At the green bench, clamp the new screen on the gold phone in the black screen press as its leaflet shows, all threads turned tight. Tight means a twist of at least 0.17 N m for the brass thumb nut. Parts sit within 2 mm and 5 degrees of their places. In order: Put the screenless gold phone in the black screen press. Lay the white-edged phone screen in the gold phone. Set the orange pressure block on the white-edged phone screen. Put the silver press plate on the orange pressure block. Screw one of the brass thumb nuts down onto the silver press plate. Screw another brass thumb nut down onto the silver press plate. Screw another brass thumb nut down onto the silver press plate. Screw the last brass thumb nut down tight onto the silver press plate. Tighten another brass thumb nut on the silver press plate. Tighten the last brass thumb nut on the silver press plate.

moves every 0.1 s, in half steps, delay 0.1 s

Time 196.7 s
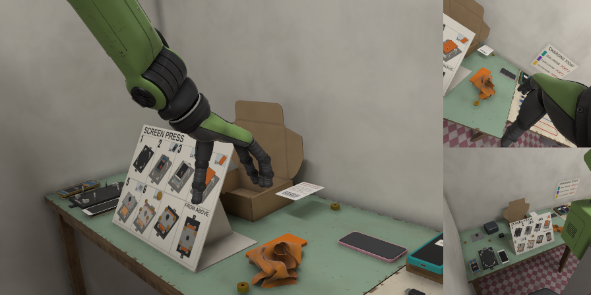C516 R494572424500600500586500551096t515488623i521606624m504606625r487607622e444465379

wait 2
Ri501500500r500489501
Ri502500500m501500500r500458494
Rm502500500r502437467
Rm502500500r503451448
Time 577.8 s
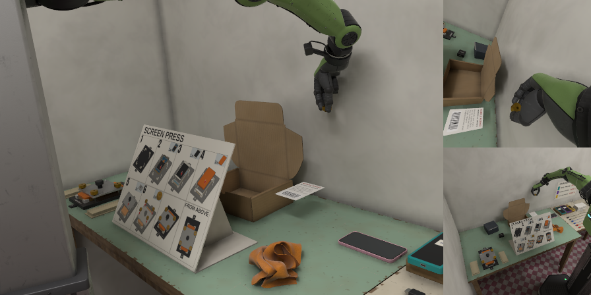C516 R559567541501600500490500600017t515531624i523563624m506565625r490543556e513487478

R426566469497460500500
R422562469499460502500t500514496i499495499
R418558466502460504500t500516495i499494498m500491497
R417552468505460503500t500518494i499493498m500490496
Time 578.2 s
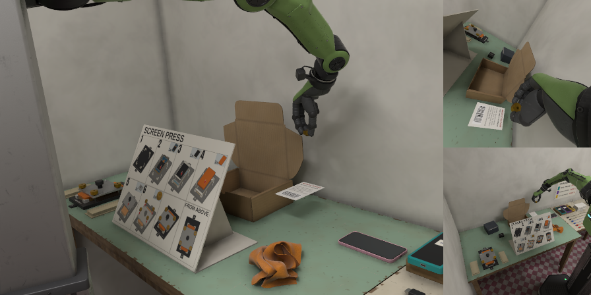C516 R544581535501600499463501593017t514532624i523562625m506565625r490543556e514490475

R414550468507460505500
R411544466507460505500m500489496
R408540467509460504500t501518494
R412532469511460505500
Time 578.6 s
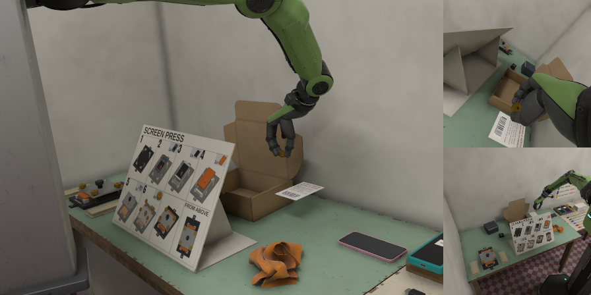C516 R526591529498600503438496578017t513532624i523562624m506565625r490543556e515493471

R427522472511468505500
R448514480507478505500
R473506490503490502500t502515495i499495498m500490496
Rt502511497i499497499m500492497
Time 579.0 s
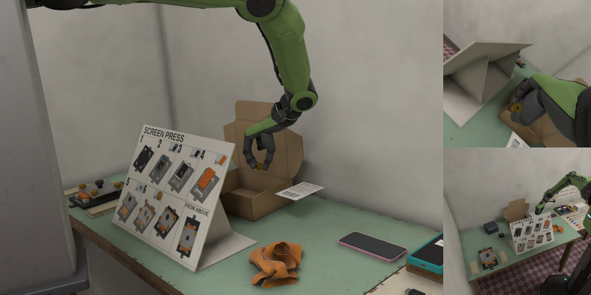C516 R512596524494599509424490564017t514532624i523562624m506565625r490543556e515494467

hold
hold
Ri499496499 B502500502
B510500509
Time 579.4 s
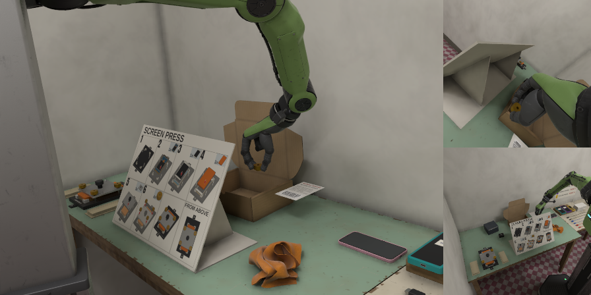C516 R512596524493599509423489563018t515531624i523562624m507565625r490543556e515495467

B521500518
R496502505500500500500 B533501529
R494502511 B543501538
B552502546
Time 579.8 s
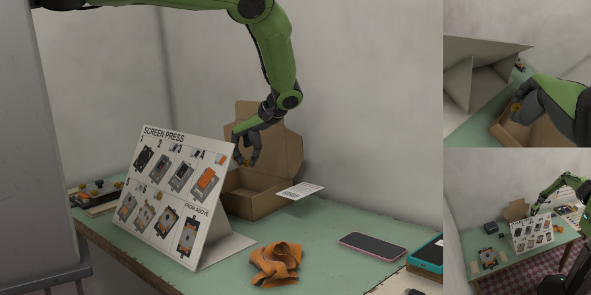C516 R503596539493599509420488559018t515531624i523563625m507565625r490543556e510495479

B559503551
R496498502 B564503557
B569504559
B571504562
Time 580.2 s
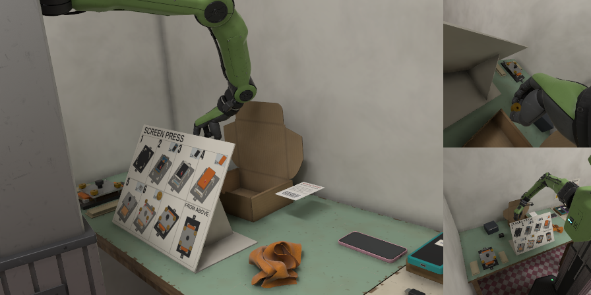C516 R475596577491599508412489546018t515531624i523563625m507565625r490543556e493495517

B571504562
B569504559
B565504556
B559503551
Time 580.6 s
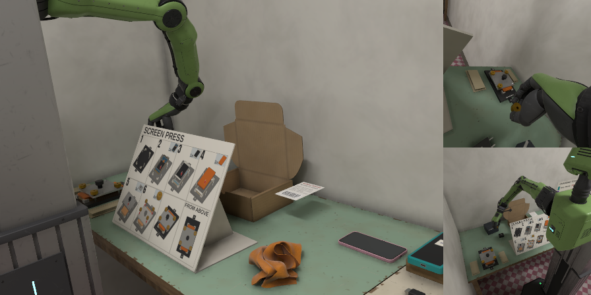C516 R435596616490599506405489530018t515531624i523563625m507565625r490543556e463495559

B552502543
B543502536
B533501529
R505498496 B522501519
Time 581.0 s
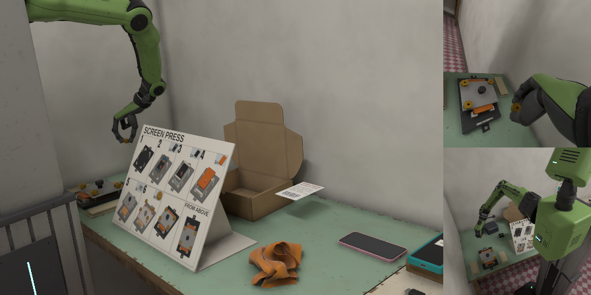C516 R403596638490599504402489518018t515531624i523563625m507565625r490543556e437494587

B511501508
R506498495
hold
hold
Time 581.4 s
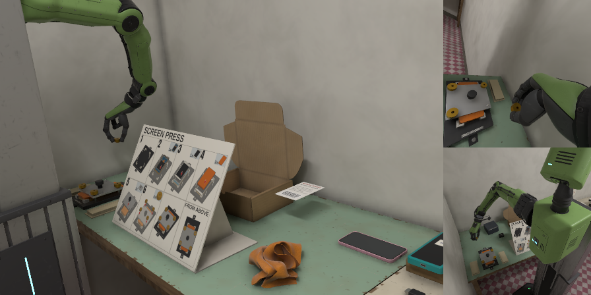C516 R398596642490599504402489516018t515531624i523563625m507565625r490543556e429495594

R498500501
hold
hold
hold
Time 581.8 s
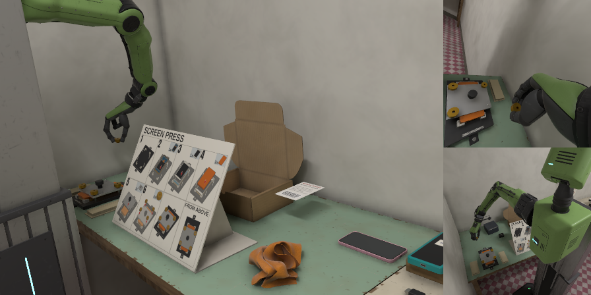C516 R397596642490599504402489516018t515531624i523563625m507565625r490543556e429495594

hold
R500502500 B500500500
R498514501e500514500
R498530501e500530500
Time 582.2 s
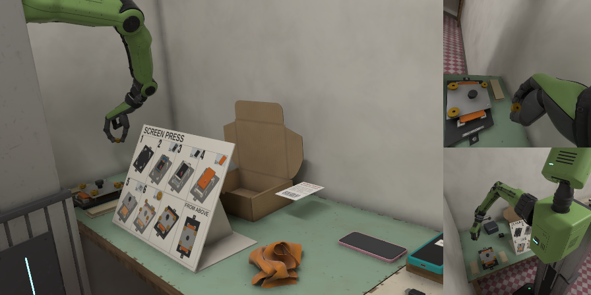C516 R398596642489599505402489516018t515531624i523563625m507565625r490543556e429495594

R500546500e501544497
R502556499e503550497
R500558500e503552497
R499554503e501548497
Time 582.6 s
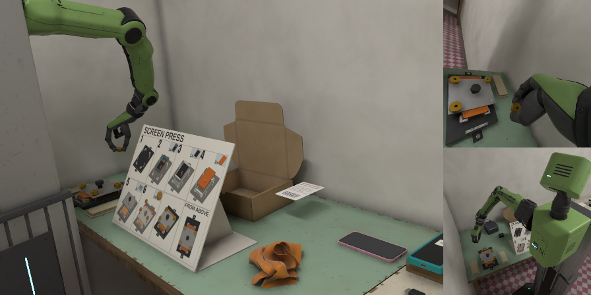C516 R398606641490599505402489516018t515531624i523563625m507565625r490543556e429503594

R499544503e499544503
R499528503e498532505
hold
hold
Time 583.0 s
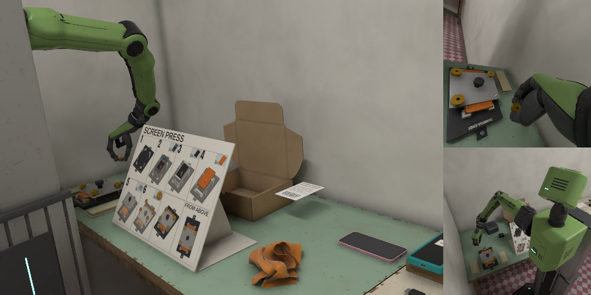C516 R397613642489599505402489516018t515531624i523563625m507565625r490543556e429512594

hold
hold
hold
R489506496492512497500
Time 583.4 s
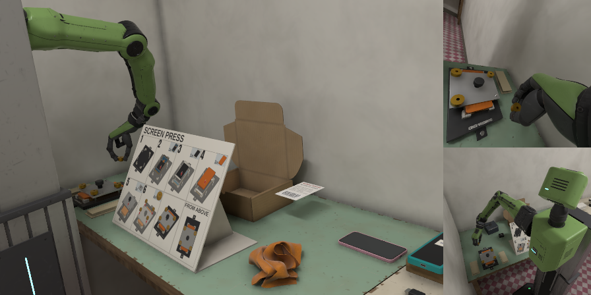C516 R397613642490599505402489516018t515531624i523563625m507565625r490543556e429512594

R479512492483524492500
R467518484475538489500
R459520477470548487500t501512496i499495498m499491496
R455520472470554487500t501514496i499494498m499490496
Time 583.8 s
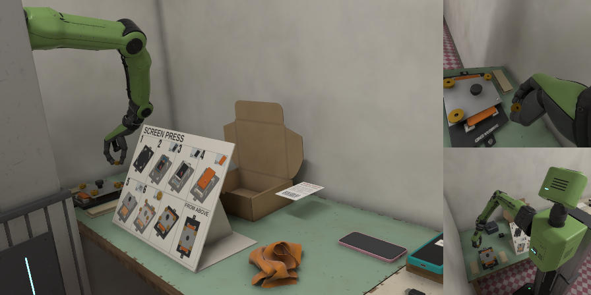C516 R393616639495600493407498536018t515531624i523563625m507565625r490543556e428511595

R456518469473554488500t501516495i499493498m499489496
R465512474481544491500t501518494
R477506482487530495500
R489502490495516498500
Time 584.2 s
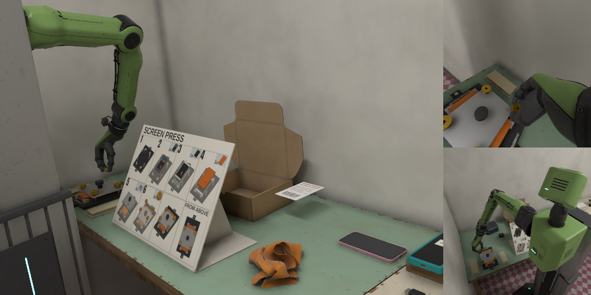C516 R385619633497597477424513564017t515532624i523562624m506564625r490543556e426507599

R495502493497506499500t500514495i499495498m500491496
Rt500511497i500497499m500492497
hold
hold
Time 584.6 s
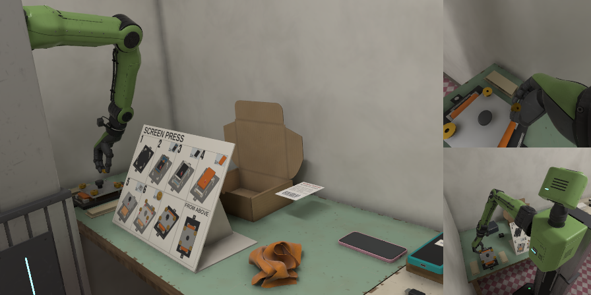C516 R384620632497597475427515567017t515531624i524562624m506564625r490543556e425507599

hold
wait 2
R496504500508502494500
R490510498518502487500
R487510495521502484500
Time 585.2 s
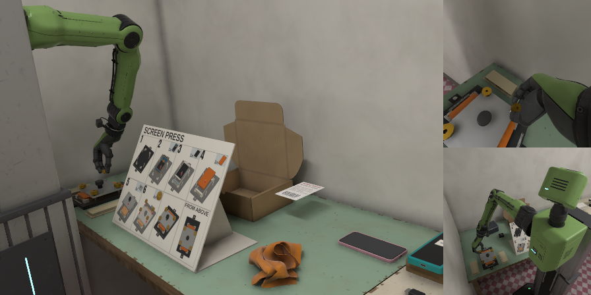C516 R384620632499598479428514568017t515531624i524562624m506564625r490543556e425507599

R490508491521502484500
R495512493519504494500
R500518496515506504500
R501518497510506509500
